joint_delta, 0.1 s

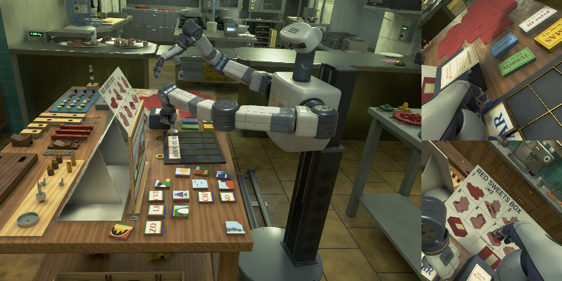R joints 98 62 -59 104 -102 97 -142, 535 -324 283, 0 0 -100, 100 0 0, 96, tips 15 -12 123, 21 106 124, 4 106 125, -13 107 122, -28 104 102. L joints 86 -21 -86 39 103 -67 -38, 528 -266 34, -1 12 -99, 9 99 12, 32, tips 15 -15 124, 15 -79 125, 6 -45 63, -10 -43 56, -22 -42 51. Torso joints 608. Base. Camera 718 1161 667, -24 -87 -43, -97 23 6

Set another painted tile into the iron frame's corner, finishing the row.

R502499500498500502500500 L505500490500512505499485t501486498i501514498m500500500r500500500l500500500 T499 B500500500
